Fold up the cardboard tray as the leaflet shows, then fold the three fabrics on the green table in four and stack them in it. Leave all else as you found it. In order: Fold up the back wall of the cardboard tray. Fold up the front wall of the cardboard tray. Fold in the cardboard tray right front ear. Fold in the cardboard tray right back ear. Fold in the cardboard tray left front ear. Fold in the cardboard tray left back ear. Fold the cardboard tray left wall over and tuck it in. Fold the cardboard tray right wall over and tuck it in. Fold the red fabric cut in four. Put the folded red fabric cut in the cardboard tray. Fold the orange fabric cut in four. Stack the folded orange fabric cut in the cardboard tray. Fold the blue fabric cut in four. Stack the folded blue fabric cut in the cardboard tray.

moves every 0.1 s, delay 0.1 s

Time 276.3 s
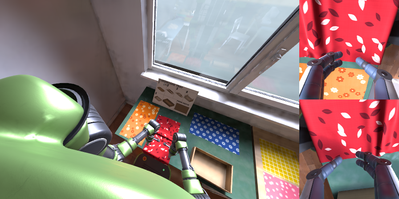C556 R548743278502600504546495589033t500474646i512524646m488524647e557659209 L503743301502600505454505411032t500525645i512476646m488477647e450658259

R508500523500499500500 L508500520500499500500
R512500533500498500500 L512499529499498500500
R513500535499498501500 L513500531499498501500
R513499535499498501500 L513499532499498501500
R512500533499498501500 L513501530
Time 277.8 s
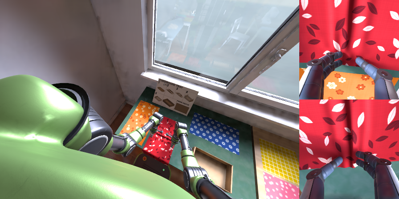C556 R555750298501600501543499590032t500475645i512524646m488524647e558657236 L511750319500600502457502410031t500525645i512476646m488476646e467658276

Rt500504500i500496500m500496500 Lt500497501i500504500m500504500
Rt500505500m500495500
Ri500496500m500495500 Lt500496500i500504500m500504500
R500502499t500505500i500496500m500495500 Lt500495500i500504500m500505500
Rt500505500i500496500m500495500 Lt500495500i500504500m500505500
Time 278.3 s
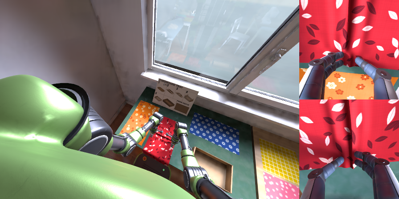C556 R555750298501600501543499590023t500480645i512520646m488519647e558657236 L511750319500600501457501410026t500523645i512480646m488481646e467658276

Ri500496500m500495500 Li500504500
Rt500504500i500496500m500495500 Lt500495500i500504500m500505500
Rt500504500i500496500m500495500 Lt500495500i500504500m500505500
Rt500504500i500496500m500495500 Lt500495500i500504500
Rt500504500i500496500m500495500 Lt500494500i500504500m500505500
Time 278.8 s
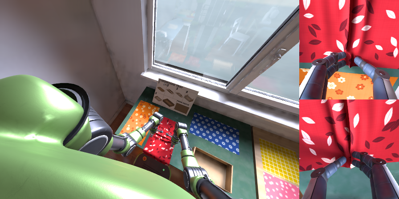C556 R555750298501600501543498590010t500486645i512514646m488512646e558657236 L511750319500600501457501410017t500521646i512486646m488487646e467658276

Rt500504500i500496500m500495500 Li500504500m500505500
Ri500496500m500495500 Lt500494499i500504500m500505500
Rt500504500i500496500m500495500 Lt500494499i500505500m500505500
Ri500496500m500495500 Lt500494500i500505500m500505500
Rt500504500i500496500m500495500 Li500504500m500505500
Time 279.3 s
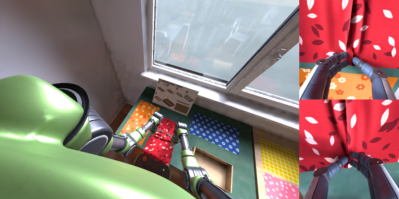C556 R555750298501600502543498590002t500490645i512509646m488507647e558657235 L511750319500600501457501410005t500515645i512492646m488494646e467658276

Rt500504500i500495500m500499500 Lt500495500i500504500m500505500
Rt500499500i500495500 Lt500495500i500505500m500505500
Rt500499500i500494500 Lt500494500i500505500
Rt500506498i500495498m500494498 Lt500494500i500505500
Rt500518491i500487493m500486493 Lt500494500i500505500
